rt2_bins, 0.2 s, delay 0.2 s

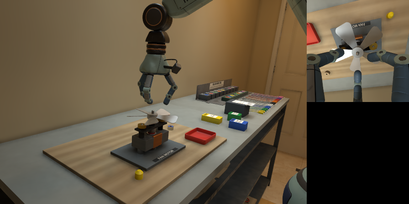R 469 144 186, 0 -1 -100, 65 76 -1, 53, tips 0 -42 144, 26 15 133, -27 15 134. Base. Camera 44 697 353, 59 -77 -24, -78 -62 7

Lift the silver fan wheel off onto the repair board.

0 128 128 128 128 128 128 188 128 125 134 125 126 127 132 126 127 128 128 128
